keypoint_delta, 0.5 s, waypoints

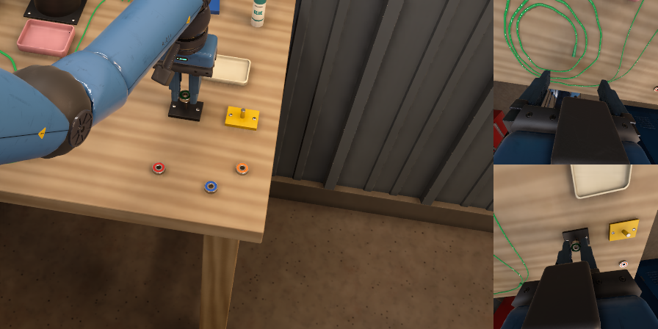R -40 818 695, 0 100 0, 99 0 -14, 21. L -395 731 663, 0 100 0, 99 0 -14, 94. Camera 866, 7 83 56, 100 -8 0

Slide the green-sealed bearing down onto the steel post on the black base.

R501508499521500498480500503 L500500500
